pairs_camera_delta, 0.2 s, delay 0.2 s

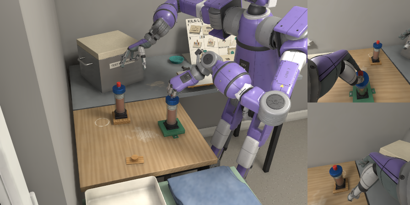R -96 -173 1379, -13 99 5, -96 -14 23, 96, tips 15 -9 124, 24 103 125, 7 102 125, -10 40 66. L 82 -42 1236, -22 52 82, 89 -24 39, 6, tips 15 -31 124, 15 -60 126, 6 -44 67, -10 -41 59. Base. Camera 818, 0 -85 -53

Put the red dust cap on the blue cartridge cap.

R: position x=+0 y=+0 z=+0 grip=-1 thumb thumb_x=+0 thumb_y=+0 thumb_z=+0 index index_x=+0 index_y=-1 index_z=+0 middle middle_x=+0 middle_y=+0 middle_z=+0 ring ring_x=+0 ring_y=+0 ring_z=+0 | L: position x=+0 y=+6 z=+4 grip=-3 thumb thumb_x=+0 thumb_y=-1 thumb_z=-1 index index_x=+0 index_y=+2 index_z=+0 middle middle_x=+0 middle_y=+0 middle_z=+0 ring ring_x=+0 ring_y=+0 ring_z=+0
